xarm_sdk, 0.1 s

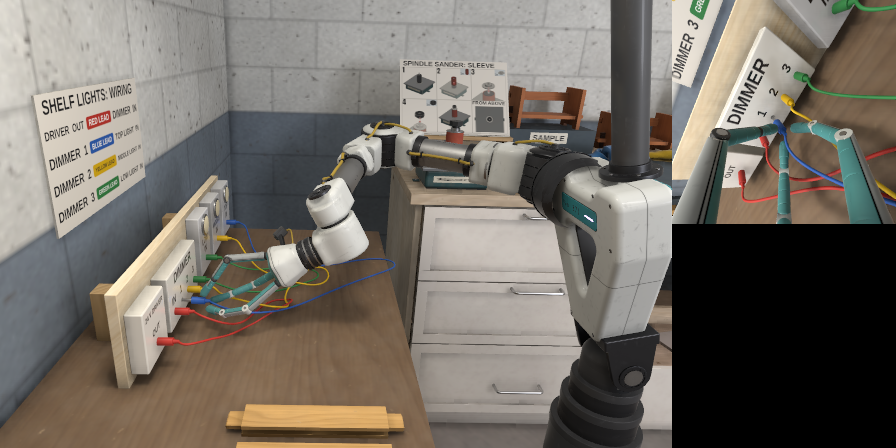R 763 -89 52, 88 1 -47, -47 0 -88, 23, tips 0 -17 200, 16 9 200, -15 9 200. Base. Camera 542 757 529, -2 -94 -35, -100 1 3
arm.set_servo_cartesian([763.5, -89.0, 51.6, -118.2, 0.4, -89.5])
arm.set_gripper_position(111)
arm.move_thumb(0.0, -17.5, 199.9)
arm.move_index(16.1, 8.8, 199.9)
arm.move_middle(-15.1, 9.1, 199.8)
base.move(0.0, 0.0, 0.0)

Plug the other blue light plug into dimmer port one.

arm.set_servo_cartesian([762.7, -89.3, 51.2, -118.0, 0.3, -89.5])
arm.move_index(15.3, 8.7, 199.7)
arm.move_middle(-15.0, 9.7, 199.0)
base.move(-0.2, 0.1, 0.0)
